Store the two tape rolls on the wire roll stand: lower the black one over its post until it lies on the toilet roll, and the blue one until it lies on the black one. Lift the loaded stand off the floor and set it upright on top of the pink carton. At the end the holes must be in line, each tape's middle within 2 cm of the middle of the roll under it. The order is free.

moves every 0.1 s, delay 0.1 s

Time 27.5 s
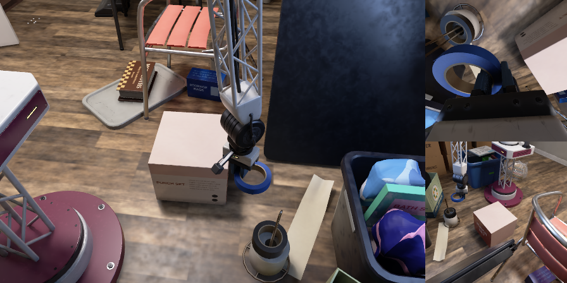C547 R524691393503600498417504555021e490488390

R532498460
R527498465
R520499474
R514499483
R508500490
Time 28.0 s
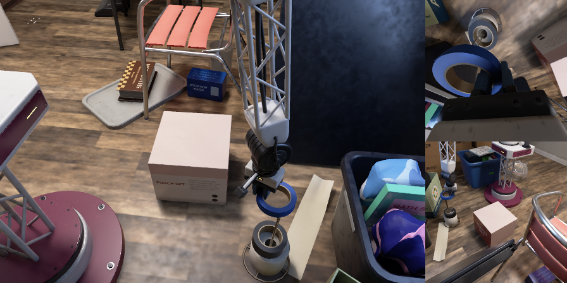C547 R537691375504600497417505556021e496489374

R505499494500500499500
R502499497
hold
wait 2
R501512500
R501525500
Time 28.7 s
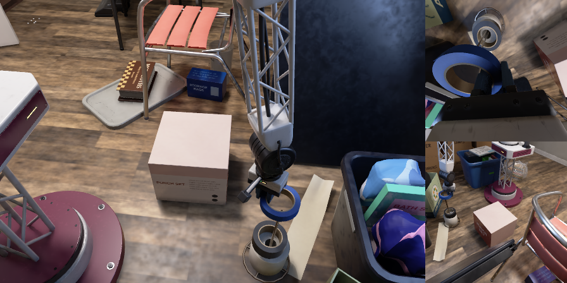C547 R539691373505600497417505555021e497490372

R499537500
R500544500
R499549500
R500550500
R500550500
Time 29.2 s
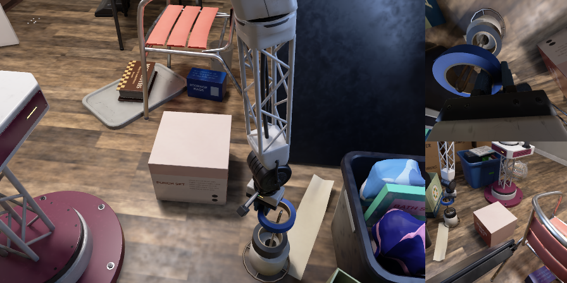C547 R539711373504600497417505555021e502508372

R500549499
R500544499
R501536499
R500526500
R500516500
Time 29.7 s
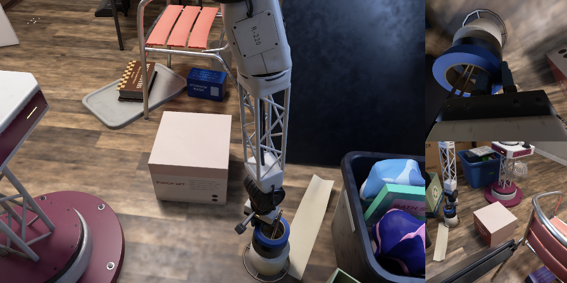C547 R539735372504600497417505555021e506532372

R501507500
hold
hold
R500500500
R500500500500500500517
hold
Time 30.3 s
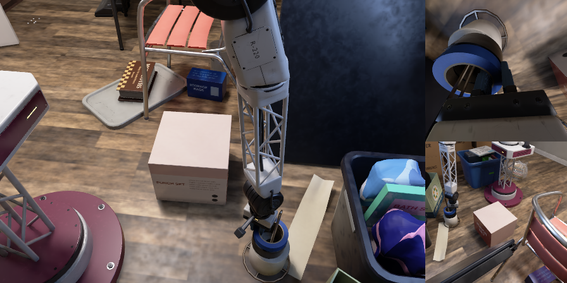C547 R539739373504600497417505556021e506536372

hold
hold
hold
hold
hold
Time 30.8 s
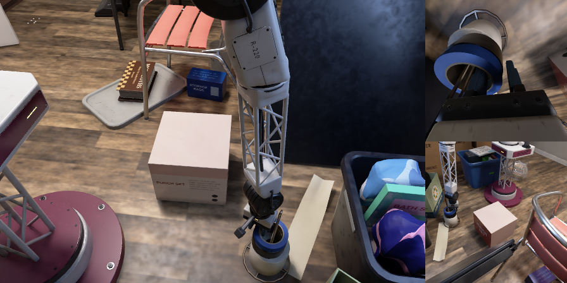C547 R539739372504600497417505556038e506536372

hold
R500490500
R500478500
R500465500
R498457501
R499451501500500501500
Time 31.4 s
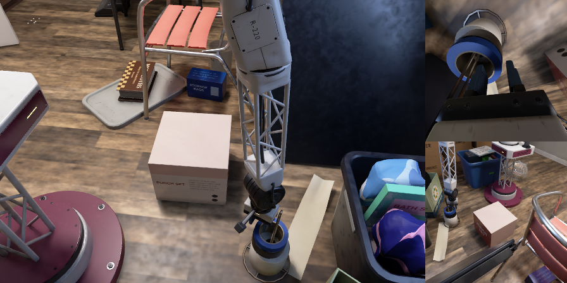C547 R539728373505600497417506555038e505528372

R499451501501500502500
R499451501501500502500
R499451500501500502500
R505452496501500502500
R512458492
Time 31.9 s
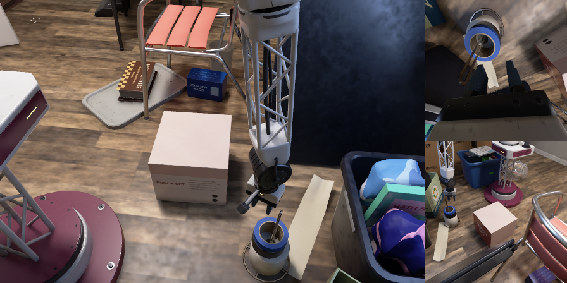C547 R539702373503600499417503555038e503502372

R519474487501500502500
R522490483
R519500485
R515500490
R508501495
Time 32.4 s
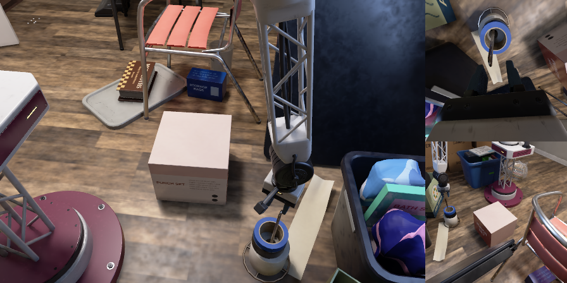C547 R548692366501600500417501555038e502493365

R504501497
R502501498
hold
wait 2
R500509500
R500519500
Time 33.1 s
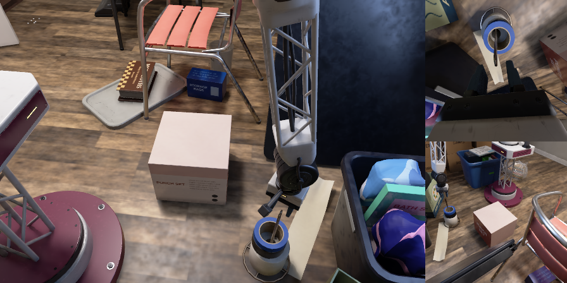C547 R550693364500600500417501556038e502494364

R500526500
R501526500
R499523500
R500516500
R500508500
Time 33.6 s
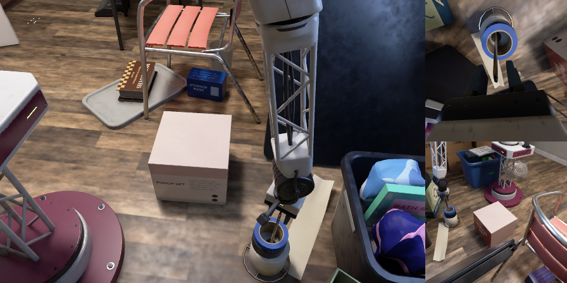C547 R550704364500600500417500555038e506505364

R501502500
hold
R500500500500500500462
hold
hold
hold
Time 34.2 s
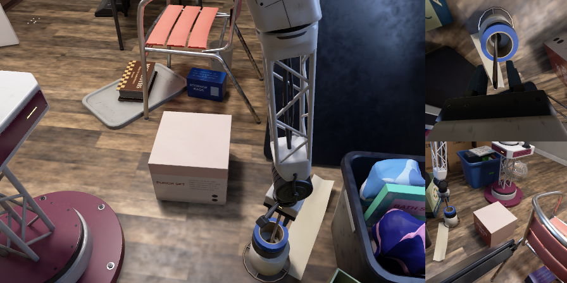C547 R550707364500600500417500555033e506507364

hold
hold
hold
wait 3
R500491500
R500481500
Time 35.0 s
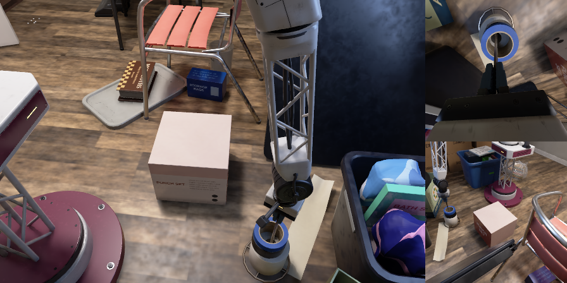C547 R550707364500600500417500556005e506507364

R501467500
R501458500
R501447500
R500442501
R498441504
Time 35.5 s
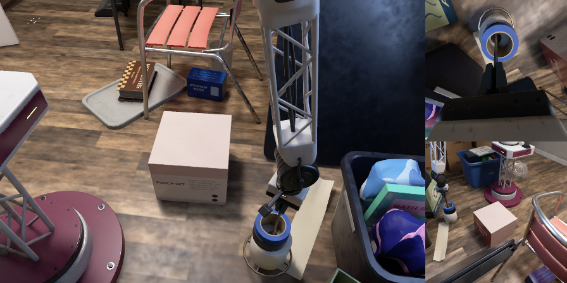C547 R550690364500600500417500556005e501491364

R495443507e480451504
R492445512
R488447517
R485450523
R481454528
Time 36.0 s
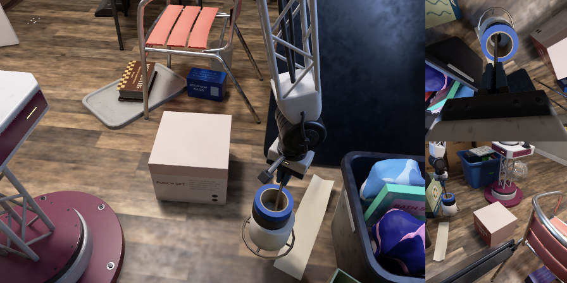C547 R546661369500600500417500556005e489466367

R477461533
R474466537
R472473539
R470478541
R468483543
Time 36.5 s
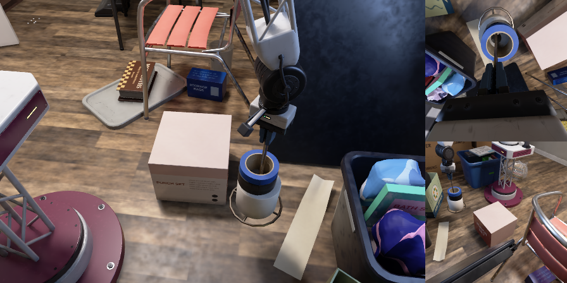C547 R534642387500600500417500556005e475448379

R468487545
R468491545
R468494545
R467497545
R467498545
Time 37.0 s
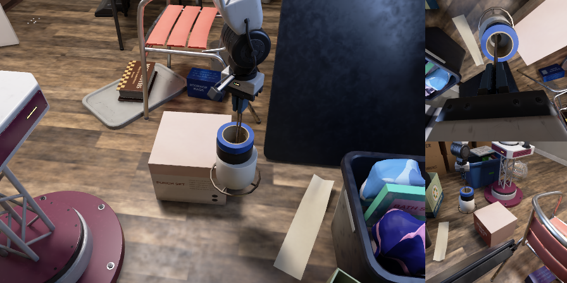C547 R517637411501600500417501556005e464441395

R467499545
R467500545
R467500545
R467500545
R467500545
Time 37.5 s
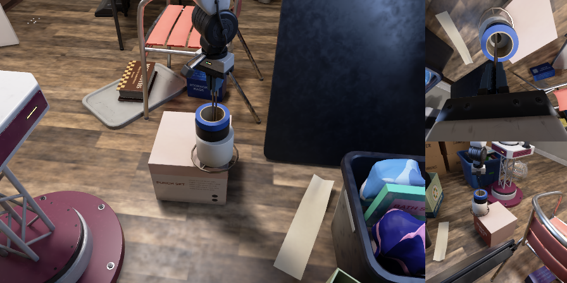C547 R500637435501600500417500556005e455440412

R468500544
R471499540
R475499535
R482499526
R488499517
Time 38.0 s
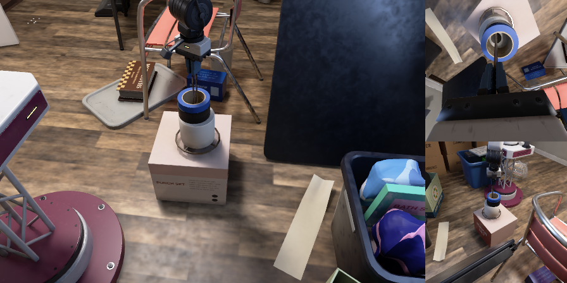C547 R484638457500600500417500556005e445440428

R493499510
R496498506
R498498503
hold
hold
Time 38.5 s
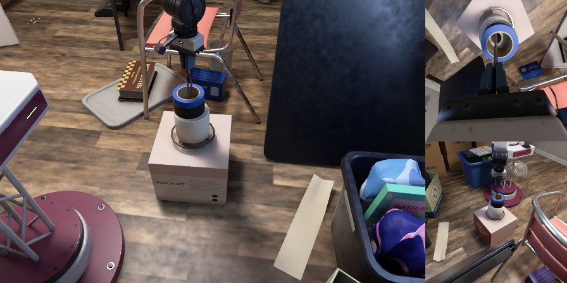C547 R481639462500600500417500556005e442440432

hold
R500504500
R500511500
R500512500e511511508
R500509500
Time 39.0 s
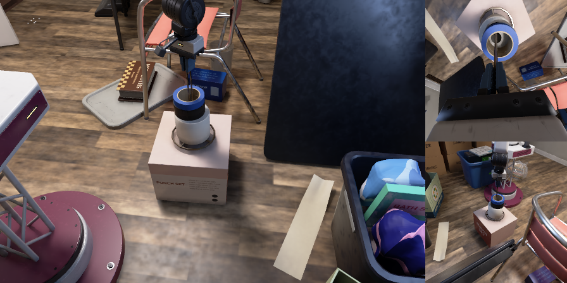C547 R481642462501600500417501555005e443442433

hold
hold
R500499500
hold
hold
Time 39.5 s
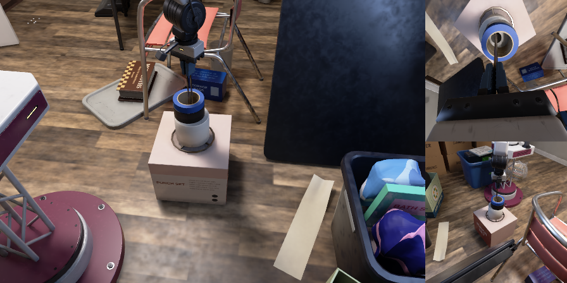C547 R481644462500600500417500556005e446444435

hold
R500501500500500500538
hold
hold
hold
hold
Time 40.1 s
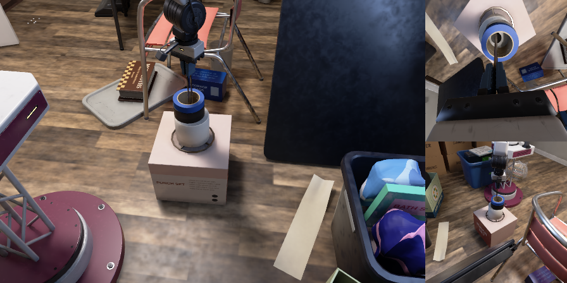C547 R481644462500600500417500555005e446444435

hold
hold
hold
R500494500
R500482500
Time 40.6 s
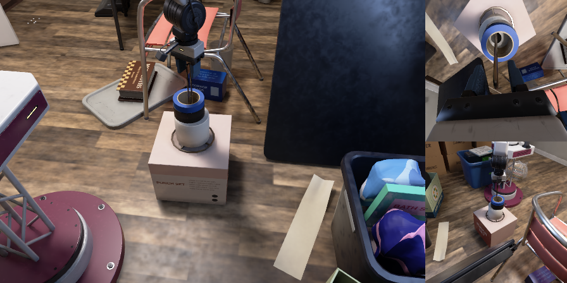C547 R481645462500600500417500555043e446445435

R500469500
R500459500
R500456500
R500461500
R500471500
